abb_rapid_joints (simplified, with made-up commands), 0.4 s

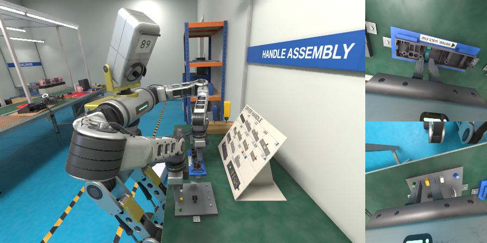R joints 107 50 -126 134 -98 66 -112, 305 -180 47, 0 0 -100, -25 97 0, 23. L joints 97 31 -113 119 85 -70 103, 344 90 42, 1 1 -100, -25 97 1, 13. Torso joints 333. Base. Camera 466 -655 524, -25 90 -35, 97 25 -4
T_ROB_R: MoveAbsJ [106.7,49.5,-125.6,133.7,-98.2,66.1,-111.7], v10, fine, tool0;
T_ROB_R: g_MoveTo 23.3;
T_ROB_L: MoveAbsJ [97.1,30.5,-113.3,119.3,85.4,-70.3,103.0], v10, fine, tool0;
T_ROB_L: g_MoveTo 12.8;
Set_torso [332.6];
Set_base [0.0,0.0,0.0];

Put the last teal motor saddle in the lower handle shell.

T_ROB_R: MoveAbsJ [106.7,49.4,-125.5,133.7,-98.2,66.1,-111.7], v10, fine, tool0;
T_ROB_L: MoveAbsJ [100.7,33.8,-110.6,121.7,90.1,-73.3,101.2], v100, fine, tool0;
Set_base [-0.1,0.0,0.0];
